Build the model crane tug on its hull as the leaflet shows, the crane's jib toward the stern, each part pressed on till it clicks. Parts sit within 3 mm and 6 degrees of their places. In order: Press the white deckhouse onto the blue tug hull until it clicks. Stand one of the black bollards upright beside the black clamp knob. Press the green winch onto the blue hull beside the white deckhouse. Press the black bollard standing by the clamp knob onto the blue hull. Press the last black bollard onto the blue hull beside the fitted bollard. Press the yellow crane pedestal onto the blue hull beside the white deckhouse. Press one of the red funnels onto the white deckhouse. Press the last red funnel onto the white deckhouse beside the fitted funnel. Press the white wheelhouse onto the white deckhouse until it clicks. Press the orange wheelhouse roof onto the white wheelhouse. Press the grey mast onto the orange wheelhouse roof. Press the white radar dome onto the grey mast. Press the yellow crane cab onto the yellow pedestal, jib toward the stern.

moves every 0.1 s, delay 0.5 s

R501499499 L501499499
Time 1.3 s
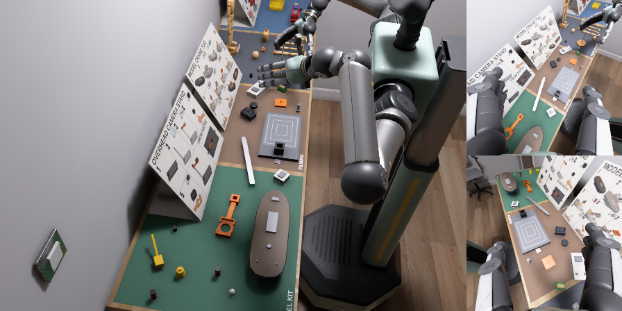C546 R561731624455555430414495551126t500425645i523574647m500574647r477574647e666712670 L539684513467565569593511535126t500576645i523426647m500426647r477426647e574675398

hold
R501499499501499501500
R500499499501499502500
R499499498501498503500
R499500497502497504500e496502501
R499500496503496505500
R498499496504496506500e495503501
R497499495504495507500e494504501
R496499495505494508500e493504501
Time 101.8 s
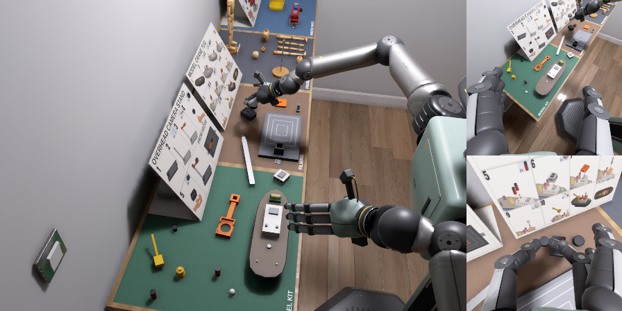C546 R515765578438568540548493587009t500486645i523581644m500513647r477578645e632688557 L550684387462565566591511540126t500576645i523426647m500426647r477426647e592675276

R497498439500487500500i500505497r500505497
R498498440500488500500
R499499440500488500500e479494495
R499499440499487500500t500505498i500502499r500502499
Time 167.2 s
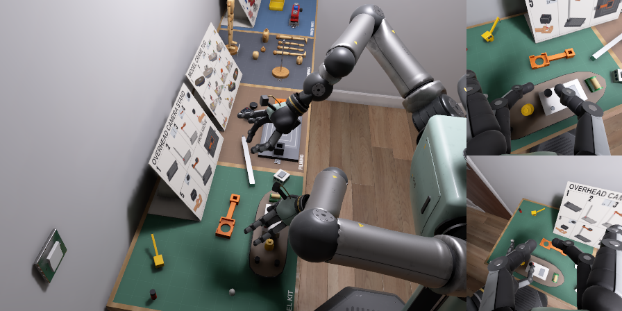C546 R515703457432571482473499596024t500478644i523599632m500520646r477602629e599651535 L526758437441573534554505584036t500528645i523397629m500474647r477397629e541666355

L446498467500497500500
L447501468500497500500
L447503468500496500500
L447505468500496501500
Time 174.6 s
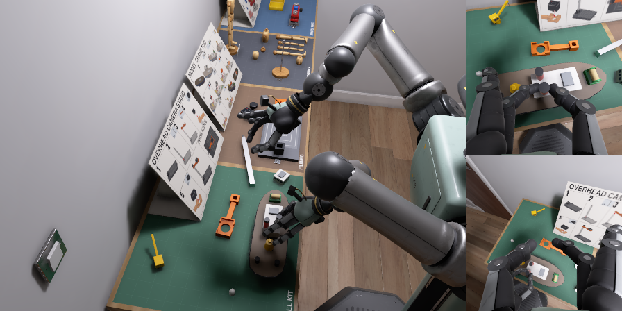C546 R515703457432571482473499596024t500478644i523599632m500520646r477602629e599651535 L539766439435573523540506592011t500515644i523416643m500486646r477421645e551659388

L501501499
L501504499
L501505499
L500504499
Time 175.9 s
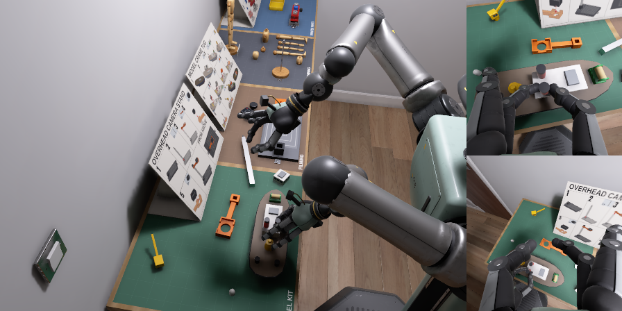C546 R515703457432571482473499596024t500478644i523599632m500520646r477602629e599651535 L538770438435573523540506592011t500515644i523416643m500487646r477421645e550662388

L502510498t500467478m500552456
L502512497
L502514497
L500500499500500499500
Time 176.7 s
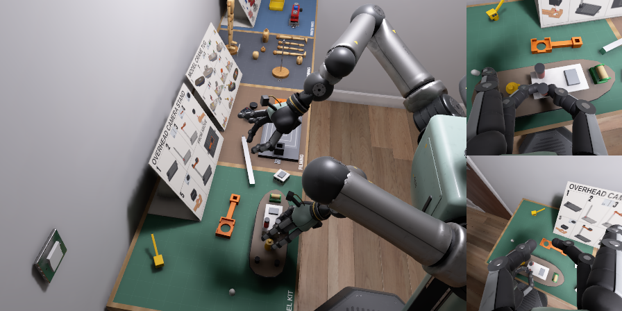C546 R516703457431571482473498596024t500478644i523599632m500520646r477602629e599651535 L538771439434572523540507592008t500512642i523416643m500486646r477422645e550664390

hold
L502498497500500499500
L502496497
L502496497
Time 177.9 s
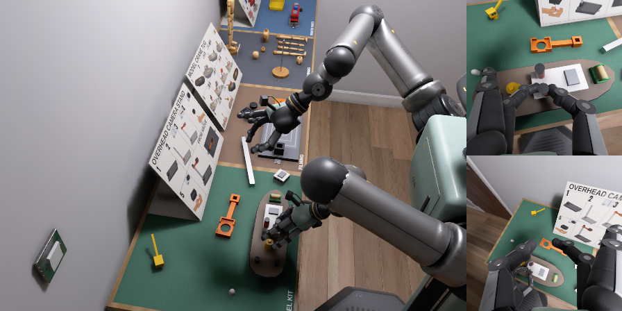C546 R515703457432571482473499596024t500478644i523599632m500520646r477602629e599651535 L538771439436573523540506592008t500513643i523416643m500487646r477422645e550663388

L501494499t500499499m500500499
L501489499t500502499i500497499m500497499r500496498
L501482499t500507500i500490494m500492499r500489494
L501479499t500509501i500491494r500486492
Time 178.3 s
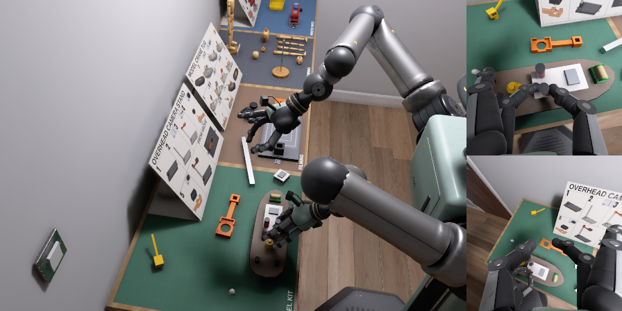C546 R515703457432571482473498596024t500478644i523599632m500520646r477602629e599651535 L538771438436573523540506592013t500516644i523416643m500485647r477422645e550662388

L502485499i500489492m500495500r500486492
L501494499t500503501i500492494r500488492
Li500487490r500490492
Lr500493494
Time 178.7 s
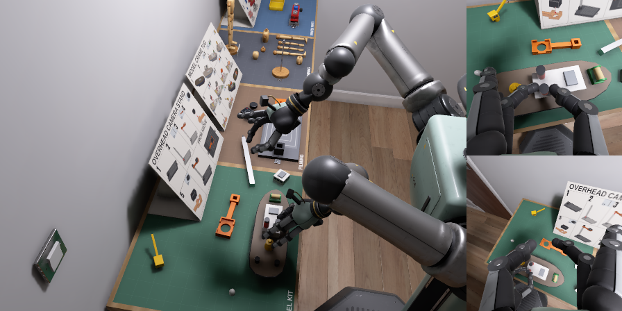C546 R515703457432571482473499596024t500478644i523599632m500520646r477602629e599651535 L538766438436573523540506592018t500518643i523414642m500482646r477418643e550659387

hold
Li500496496
R501494501500501500500t500495500m500504500 L501495496i500497497
R499487506500504499500t500492500m500508500 L498488491i500497497
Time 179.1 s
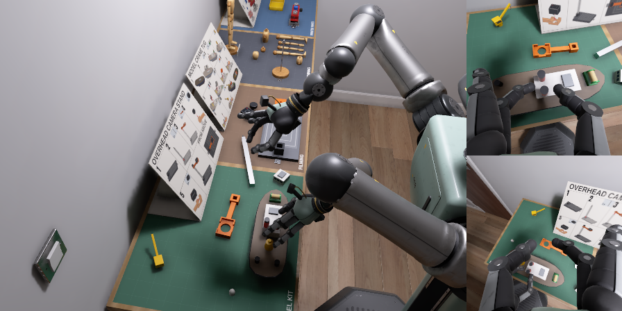C546 R515703457432571482473499596024t500478644i523599632m500520646r477602629e599651535 L538762438436573523540506592029t500525644i523406636m500477646r477402633e551656385

R498482515501509498500t500489500m500511500 L494483482501499500500
R498484525502514497500t500488500m500512500e503485493 L489485471
R503489535501520495500t500487500m500512500e512475491 L484488460501499500500
R510495544501525494500t500487500m500512500e520466487 L480491450501498501500i500496496
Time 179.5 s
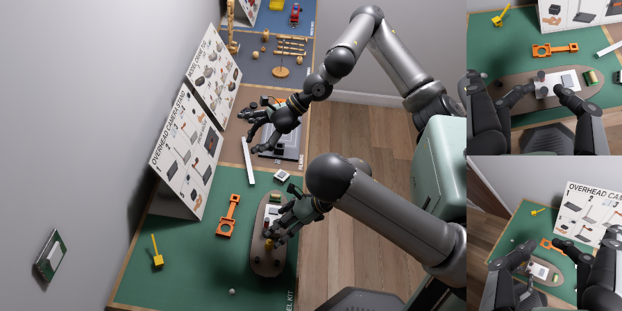C546 R515703458432571482473499596025t500478644i523599632m500521646r477602629e599651535 L538762438436573523540506592029t500524644i523401632m500477646r477398630e551656385

R520502547501527494500e525465486 L479494446502498501500
R529511546501527494500e526470488 L479496444
R534522542500525494500e519482494 L477498442501499500500
R535532535499521495500 L477500443502498500500
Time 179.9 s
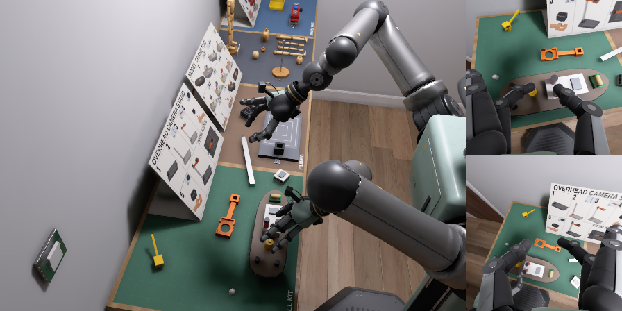C546 R514697470433574497494498600050t500466645i523599632m500534646r477602629e603644532 L533756427435573523538505592029t500524644i523400632m500477646r477398630e548651369

R534541528499517495500 L478502446
R530547523500514496500 L481505451501499501500
R527551519500511497500e489515507 L483507457501499501500e535539432
R523554515499509498500e486517506 L486510463e535544445
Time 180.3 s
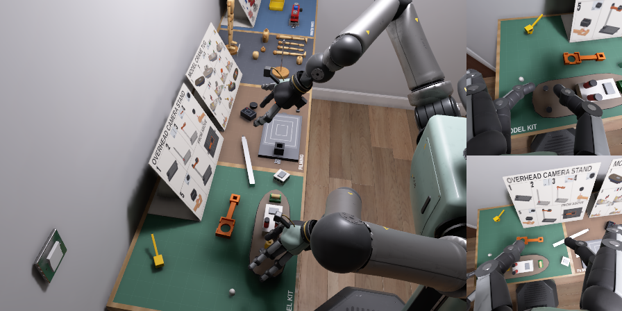C546 R525702490443579522532497595067t500457645i523599632m500542646r477602629e614632528 L524754403435572523537504593029t500524644i523400632m500477646r477398630e549653334

R519556511499507498500e480520505 L490512472500499500500e528541461
R516559509499506498500e475523503 L494515481e519532478
R513560508500505499500 L496513490e510519489
R510561506500503499500e470536503 L499507496e504510494
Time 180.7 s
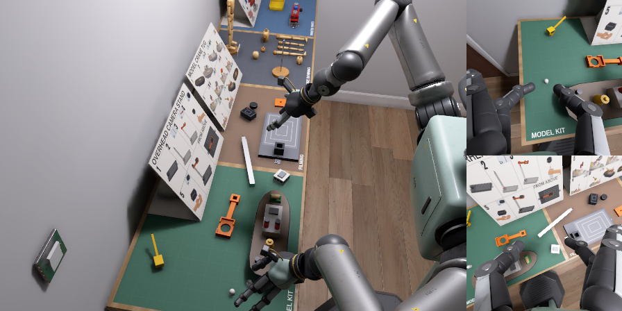C546 R539722501454583532552496585068t500456645i523599632m500542646r477602629e612638533 L515756382434571523534501594029t500524644i523400632m500477646r477398630e563667297

R507555505
R507553504500501500500
R505545502 L501498501
R503538501e489536505
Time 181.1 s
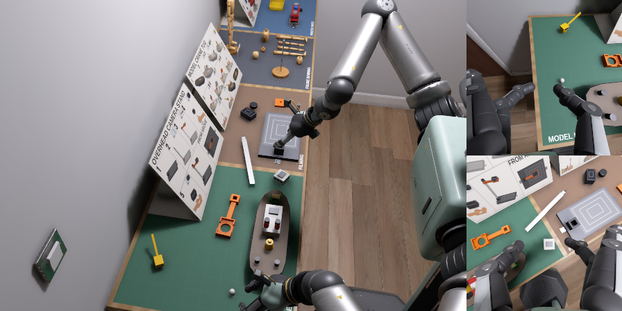C546 R546748506459584536560495580068t500456645i523599632m500542646r477602629e602647534 L512762373434571523533501594029t500524644i523400632m500477646r477398630e573680286

R502533501e496538510 L501499500
R502526502e499531508
R502519501e500522505
R501513500
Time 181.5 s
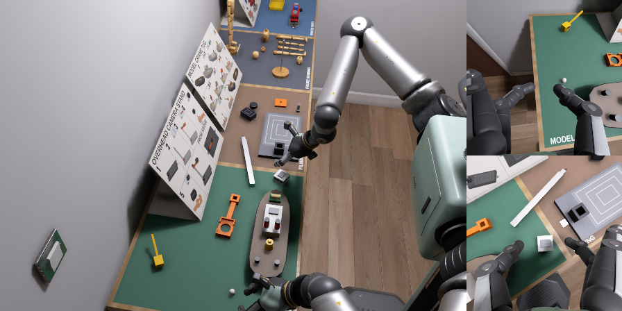C546 R548771507460584536561495579068t500456645i523599632m500542646r477602629e592663535 L512763372434571523533501594029t500524644i523400632m500477646r477398630e573681285

R501507500
hold
hold
hold
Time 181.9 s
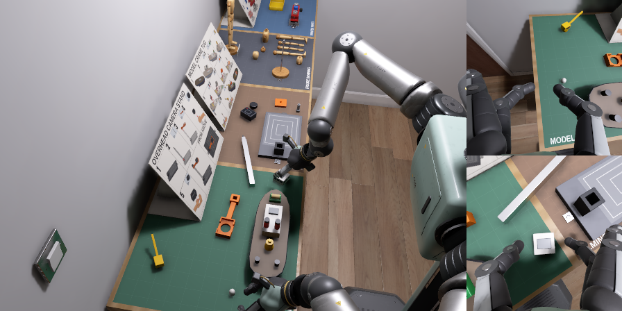C546 R548783508460584536561495579068t500456645i523599632m500542646r477602629e590676538 L512763373434571523533501594029t500524644i523400632m500477646r477398630e573681285

hold
hold
L501499501
L501499502
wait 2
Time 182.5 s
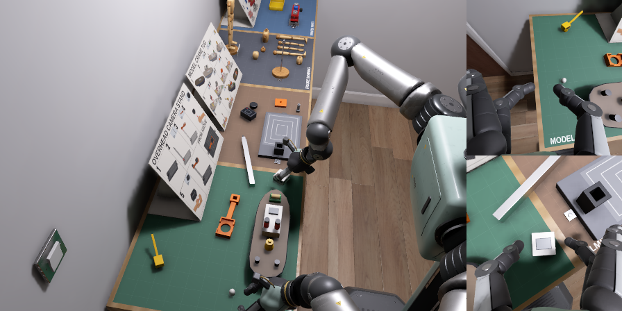C546 R548785508460584536561495579068t500456645i523599632m500542646r477602629e590678538 L512763373434571523534501594029t500524644i523400632m500477646r477398630e573681285

hold
R501504499t500504500m500496500
R501509500499500500500t500505500m500495500e504513505
R501514500t500505500m500495500e505519506
R501515501t500505500m500495500e501517503
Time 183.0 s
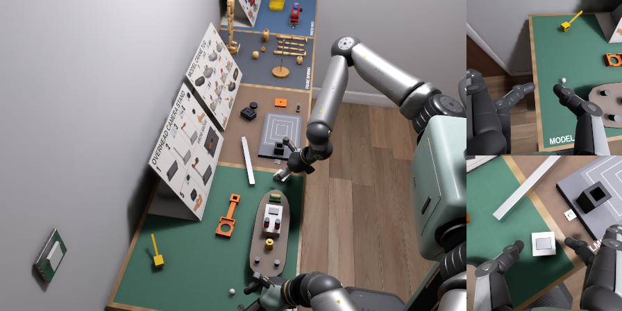C546 R548785508460584536561495579068t500456645i523599632m500542646r477602629e590678538 L512763373434571523534501594029t500524644i523400632m500477646r477398630e573681286

R501512500t500505500m500495500e501515502
R501508499t500505500m500495500e502513503
R501504500t500505500m500495500e503509503
Rt500505500m500495500e503506503
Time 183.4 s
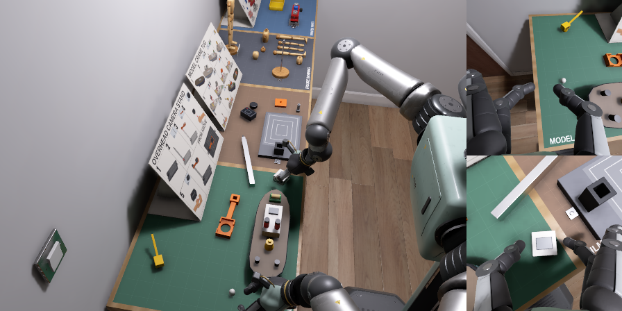C546 R548789508460585535561496579060t500460645i523599632m500538646r477602629e591682539 L512763373434571523534501594029t500524644i523400632m500477646r477398630e573681285

Rt500505500m500495500
Rt500505500m500495500
Rt500505500m500495500
Rm500494499
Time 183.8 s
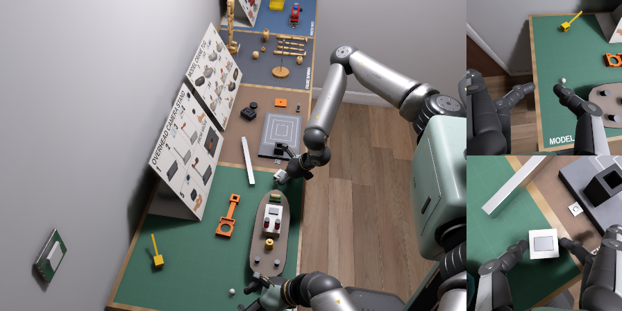C546 R548793508460585535561496579050t500465645i523599632m500533646r477602629e592688540 L512763373434571523534501594029t500524644i523400632m500477646r477398630e573681285

Rt500511497i500501499m500481494r500496504
Rt500519494i500497502m500470488r500494505
Rt500521493i500494504m500468487r500494505
Rt500522493i500494504m500468488r500494505
Ri500497502r500494505
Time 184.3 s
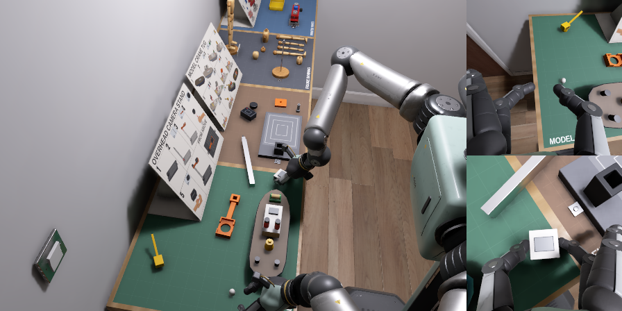C546 R548793508460585535561496579042t500469645i523599632m500529647r477602629e593688541 L512763373434571523534501594029t500524644i523400632m500477646r477398630e573681286

Ri500499500r500493505
Rr500493505
R501498500
R501492500i500503498r500496503
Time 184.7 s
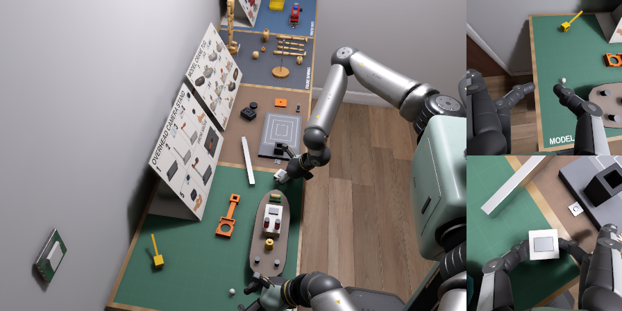C546 R548793508460585535561496579039t500470645i523590639m500527646r477597634e593688541 L512763373434571523534501594029t500524644i523400632m500477646r477398630e573681286

R501485499
R500476497r500499500
R500468495500502500500
R498462490500506500500e483465483
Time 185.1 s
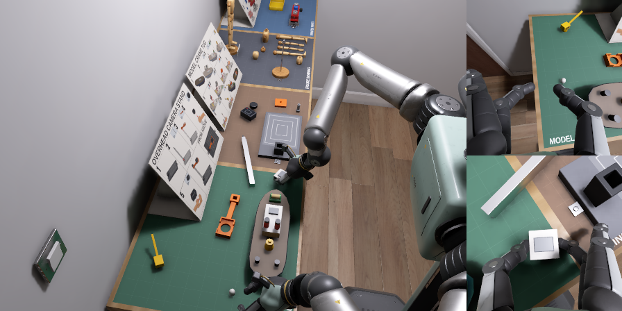C546 R548793508460585535561496579039t500470645i523585643m500527646r477589640e593688541 L512763373434571523534501594029t500524644i523400632m500477646r477398630e573681286

R496457482500510500500e469446464
R494458472501516500500e460440444
R492463463501521499500e459442427
R489471455500526499500e464450417
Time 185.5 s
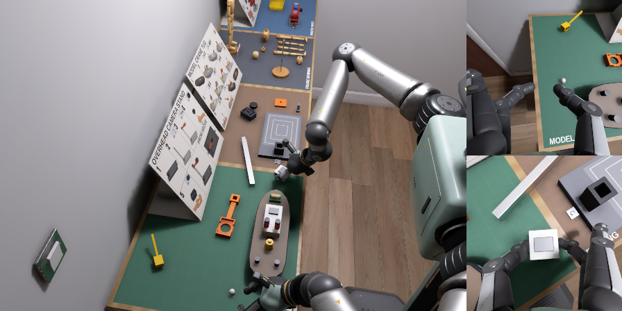C546 R548783507460585535561496579039t500470645i523585643m500527646r477585643e593683541 L512763373434571523534501594029t500524644i523400632m500477646r477398630e573681286

R488480451500528500500e471462414
R488489449500528500500e479475415
R489494450500528500500e485488422
R490499456500526500500e489500438
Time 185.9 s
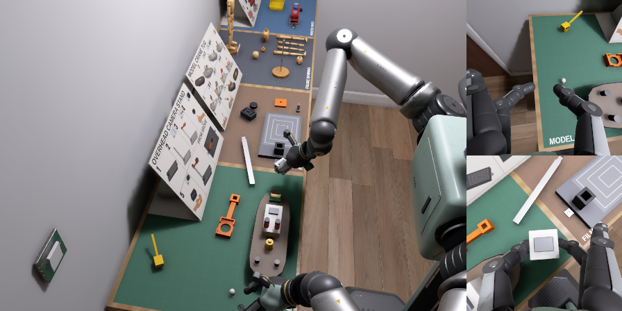C546 R545766496468584543577496563039t500470645i523585642m500527646r477583644e578659519 L512763373434571523533501594029t500524644i523400632m500477646r477398630e573681286

R491502461499523500500e492506449
R493505467499520500500e493512460
R493507471499517500500
R495510477500514500500
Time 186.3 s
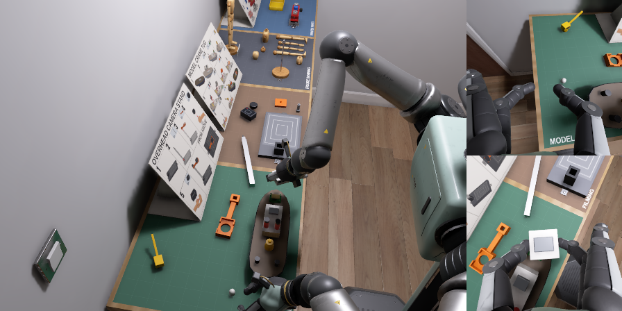C546 R540760475489584553597497526039t500470645i523585642m500527646r477583644e569647483 L512763373434571523533501594029t500524644i523400632m500477646r477398630e573681286

R497511483500510500500
R498512489499505500500
R500511496
R501506500
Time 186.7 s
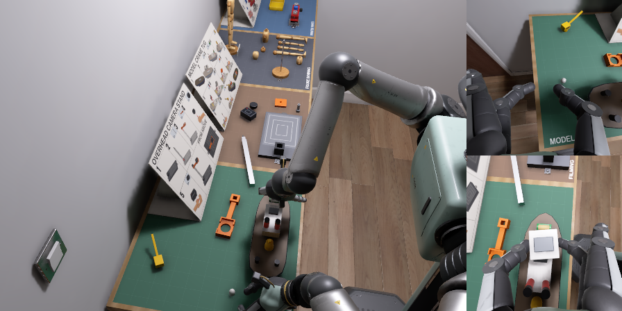C546 R537762459506584554600497494039t500470645i523585642m500527646r477583644e566652464 L512763373434571523534501594029t500524644i523400632m500477646r477398630e572681286

hold
hold
hold
hold
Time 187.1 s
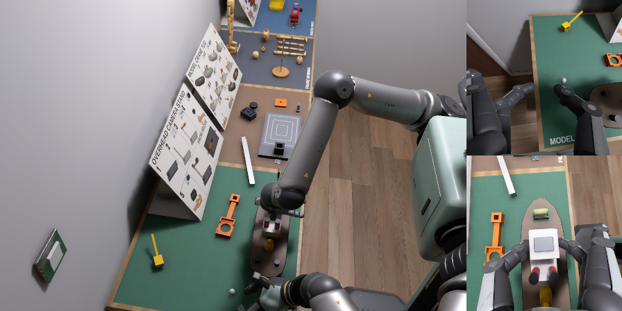C546 R536767453511584553599497485039t500470645i523585642m500527646r477583644e564658459 L512763373434571523534501594029t500524644i523400632m500477646r477398630e572681286

hold
R501500502500501500500
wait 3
R500501502
R499503504500500501500
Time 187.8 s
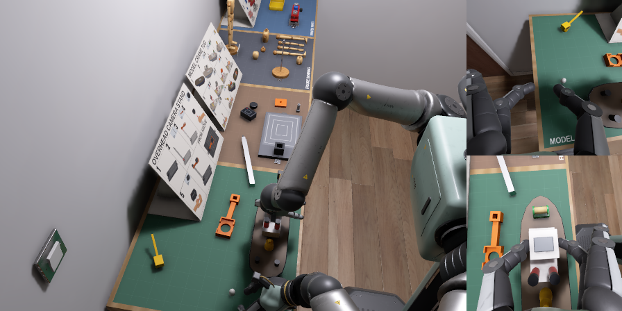C546 R536768453511584553599497485039t500470645i523586642m500527646r477583644e564659459 L512763373434571523534501594029t500524644i523400632m500477646r477398630e573681286

R500502504
hold
hold
hold
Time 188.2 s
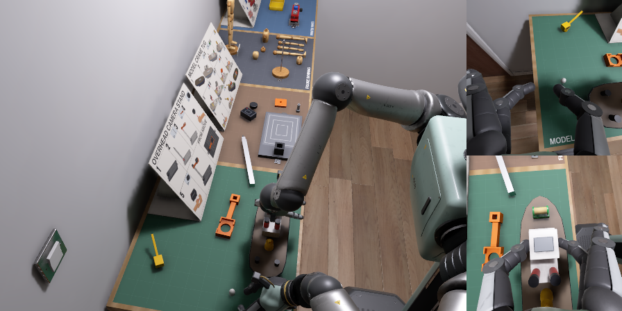C546 R535768454511584553599497484039t500470645i523586642m500527646r477583644e563659459 L512763373434571523534501594029t500524644i523400632m500477646r477398630e573681286

R501501500
R501504500
R501505500
R502504501
R502502501
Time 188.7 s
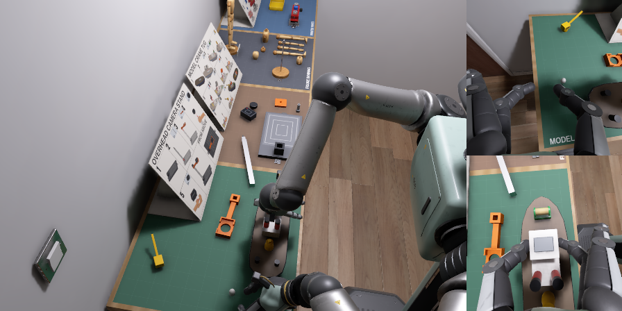C546 R535769455511584553599498484039t500470645i523586642m500527646r477583644e563659460 L512763373434571523534501594029t500524644i523400632m500477646r477398630e573681286

hold
hold
Rt500526491i500503498m500462484r500506496
R501501501t500538482i500504497m500448468r500507496
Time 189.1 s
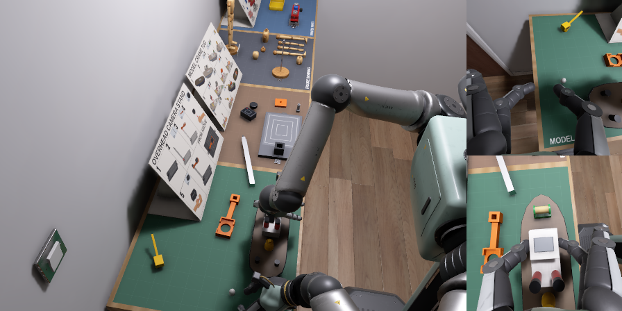C546 R535771454511584553599498484039t500470645i523586642m500527646r477583644e563661460 L512763373434571523534501594029t500524644i523400632m500477646r477398630e573681286

R501504501t500540479i500503498m500445464
R501505501t500541479r500505497
R502506500m500444464
R502508500499499500500
R502510500
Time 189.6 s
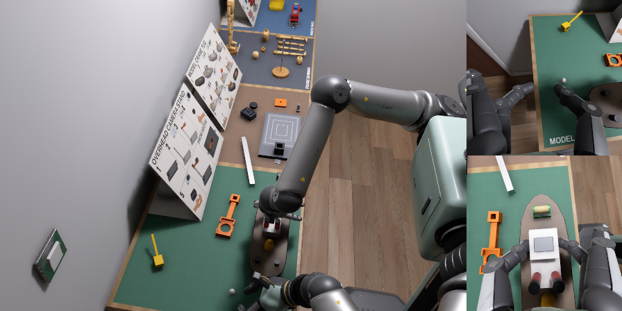C546 R535771454511584553599498484039t500470644i523586642m500527646r477584643e563661460 L512763373434571523534501594029t500524644i523400632m500477646r477398630e573681286

R502512500
R502514500
R500500501500500500500
R501499500499500500500
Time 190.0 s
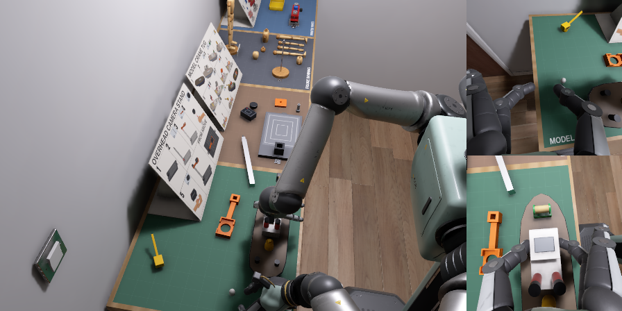C546 R535772455510584553599498484038t500472644i523586642m500527646r477588640e562662459 L512763373433571523534501594029t500524644i523400632m500477646r477398630e572681286

hold
R502501500
hold
hold
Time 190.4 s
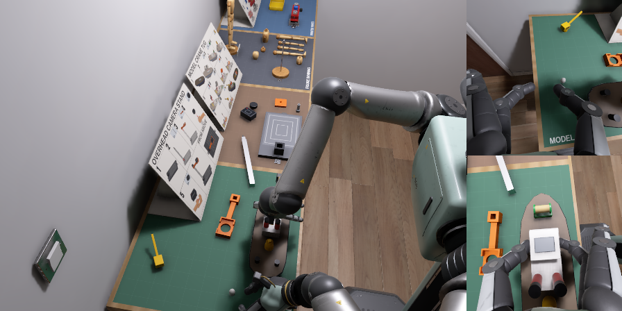C546 R535772455511584553599498484038t500472643i523586642m500528646r477589640e562662459 L512763373434571523534501594029t500524644i523400632m500477646r477398630e572681286

R502499500499499500500
R502497499
R502497499
hold
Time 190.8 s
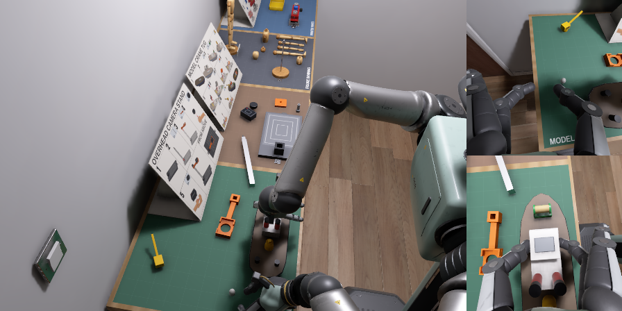C546 R535772455510584553599498484038t500472644i523587642m500528646r477589640e562662460 L512763373434571523534501594029t500524644i523400632m500477646r477398630e573681286

hold
Rt500522493i500501499m500467487
R502498500t500501500i500501500m500499500
Rt500499500m500500501
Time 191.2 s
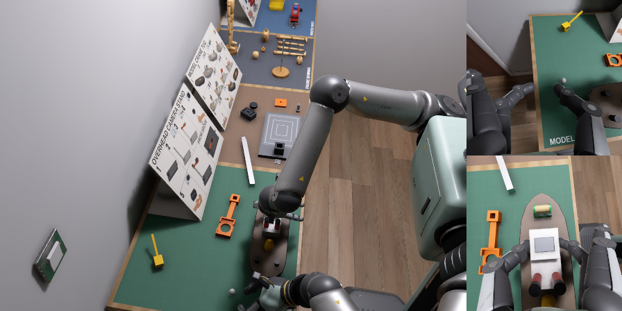C546 R535772455511585552599497484038t500471644i523587642m500527646r477589640e563662460 L511763373434571523534501594029t500524644i523400632m500477646r477398630e573681286

R502498500i500501499m500501500
R501494500
R501489500t500500499m500501499r500501499
R502483501t500497500m500505500r500502499
R502478501t500492500i500509494m500508500r500506496
R501478501i500513491m500507500r500508494
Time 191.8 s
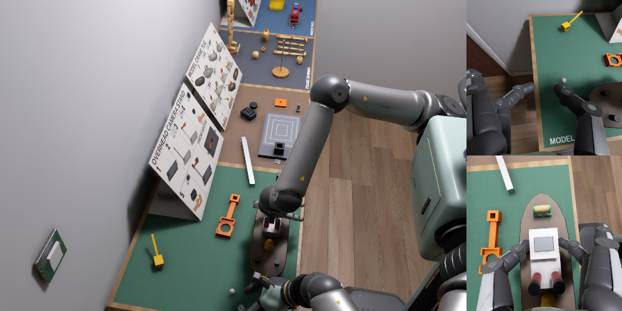C546 R535772454510585552599497485043t500468644i523586642m500529647r477589640e563661460 L512763373434571523534501594029t500524644i523400632m500477646r477398630e573681286

R501481500t500495501m500504500r500505496e507485493
R501482500i500508493m500501500r500509493e509483489
R501483500i500505495r500509492e508486492
R501489501
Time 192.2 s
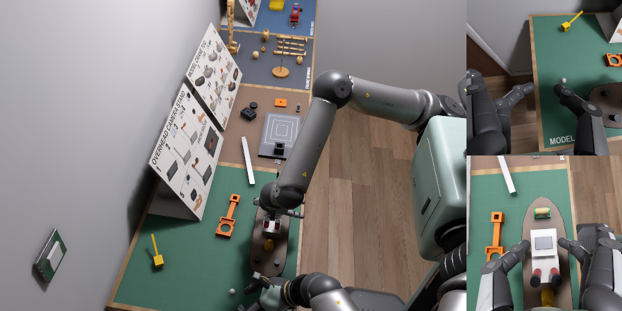C546 R535764454510585552599498485052t500464644i523590639m500535646r477591639e564657461 L512763373434571523534501594029t500524644i523400632m500477646r477398630e573681286

Ri500503498r500507494
Ri500502498r500505495
Ri500504496r500503497
Ri500504497r500502498 B501499500
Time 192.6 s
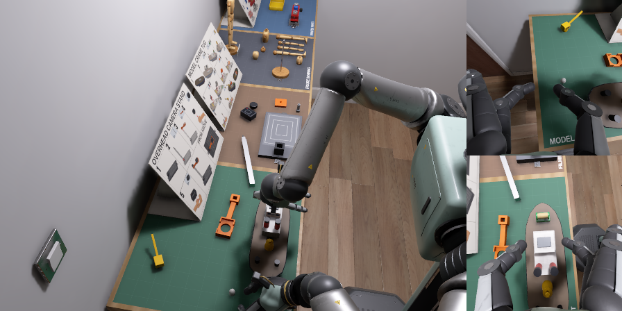C546 R535757454510585552599498485058t500461645i523598633m500537646r477597634e568649459 L512763373434571523534501594029t500524644i523400632m500477646r477398630e573681286

B505493500
B513481500
B522468501
B528459501
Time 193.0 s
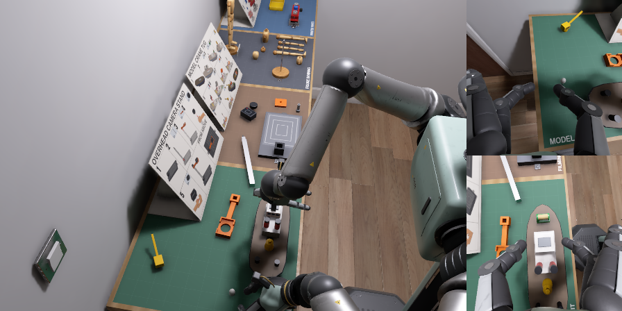C546 R535756454510585552599498485058t500461645i523599632m500537646r477601631e568649459 L512763373434571523534501594029t500524644i523400632m500477646r477398630e572681286

B530456500
B529458500
B523468501
B515479501
